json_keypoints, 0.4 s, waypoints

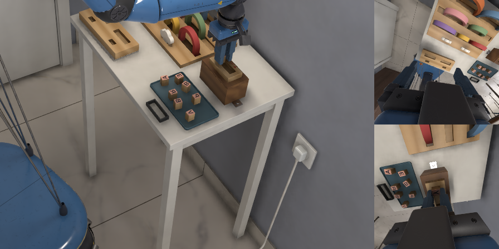R 543 -412 103, 0 0 -100, 97 -24 0, 19. L 530 -41 255, 0 0 -100, 0 -100 0, 94. Base. Camera -508 -1109 1243, 53 40 -75, 68 -73 9
{"right": {"points": [542.3, -412.2, 222.8, 523.7, -407.8, 102.7, 561.3, -417.1, 102.8]}, "left": {"points": [530.3, -41.3, 374.9, 530.2, -98.3, 254.9, 530.2, 15.7, 254.9]}, "base": [0.0, 0.0, 0.000]}

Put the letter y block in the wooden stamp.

{"right": {"points": [542.6, -412.5, 222.3, 516.7, -406.1, 102.3, 568.8, -419.1, 102.4]}, "left": {"points": [530.4, -41.2, 374.9, 530.4, -98.2, 254.9, 530.4, 15.8, 254.9]}, "base": [0.1, 0.0, 0.000]}
